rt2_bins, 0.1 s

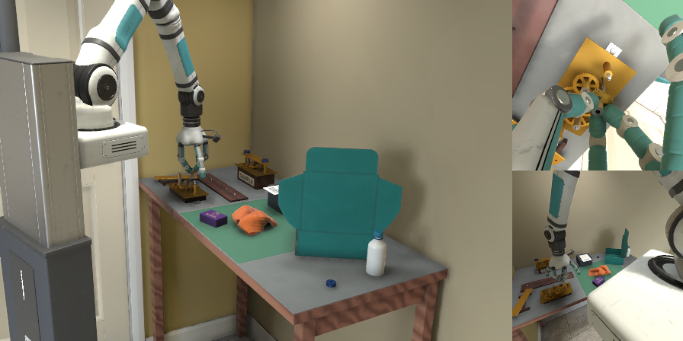R 496 125 115, 0 0 -100, -82 58 0, 8, tips 0 -11 145, 89 -29 145, 7 10 146, -7 10 146, -89 -29 145. Camera -653 -1302 663, 69 67 -29, 70 -71 2

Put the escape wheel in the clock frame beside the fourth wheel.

0 127 128 126 128 128 134 255 128 128 128 128 128 128 128 128 128 128 128 128 128 128 128
